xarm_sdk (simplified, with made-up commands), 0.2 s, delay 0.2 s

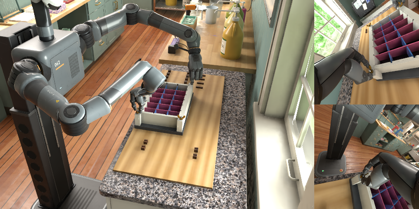R 449 22 113, -1 0 -100, -80 60 0, 4, tips 17 32 123, 25 61 124, 6 44 75, -13 40 67. L 623 362 112, 1 1 -100, -46 89 1, 7, tips 19 -30 124, 25 -63 125, 6 -44 75, -13 -40 67. Base. Camera 879 -1019 874, -26 79 -55, 95 31 0
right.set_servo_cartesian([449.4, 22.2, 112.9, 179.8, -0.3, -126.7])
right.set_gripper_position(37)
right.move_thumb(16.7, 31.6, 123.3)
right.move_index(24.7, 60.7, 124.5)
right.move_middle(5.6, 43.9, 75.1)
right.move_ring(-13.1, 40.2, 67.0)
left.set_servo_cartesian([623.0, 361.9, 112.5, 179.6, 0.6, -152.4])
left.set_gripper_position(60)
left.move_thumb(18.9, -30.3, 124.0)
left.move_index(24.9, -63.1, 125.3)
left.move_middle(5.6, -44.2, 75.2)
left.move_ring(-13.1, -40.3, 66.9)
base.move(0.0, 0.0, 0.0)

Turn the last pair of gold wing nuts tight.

right.set_servo_cartesian([449.3, 22.2, 113.2, 179.7, -0.3, -126.6])
right.move_thumb(16.6, 31.7, 123.3)
right.move_index(24.3, 60.9, 124.5)
right.move_middle(5.6, 43.2, 74.4)
right.move_ring(-13.1, 40.2, 67.1)
left.set_servo_cartesian([621.4, 360.7, 111.7, 179.3, 0.3, -176.7])
left.set_gripper_position(0)
left.move_thumb(12.9, -35.2, 122.0)
left.move_index(23.9, -57.1, 124.3)
left.move_middle(5.6, -44.3, 75.2)
left.move_ring(-13.1, -40.3, 66.3)
